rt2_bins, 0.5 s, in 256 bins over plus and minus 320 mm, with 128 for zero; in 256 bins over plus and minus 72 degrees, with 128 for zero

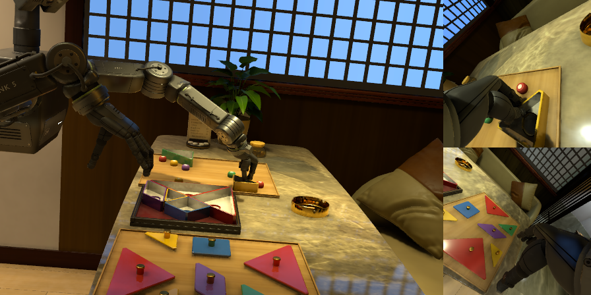R 365 -441 263, 0 0 -100, 100 0 0, 81, tips 13 -10 103, 18 89 104, 3 90 105, -11 90 102, -24 88 86. L 671 310 34, 0 0 -100, -70 -72 0, 0, tips 12 -32 104, 20 -42 105, 5 -43 105, -8 -34 55, -18 -33 49. Base. Camera 504 -1380 539, 4 97 -23, 99 -2 10

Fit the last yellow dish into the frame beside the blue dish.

0 128 128 128 128 128 128 0 128 128 128 128 128 128 128 128 128 128 128 128 128 128 128 128 128 142 128 128 126 255 130 121 122 127 132 125 128 132 125 128 128 127 128 128 127 128 128 128
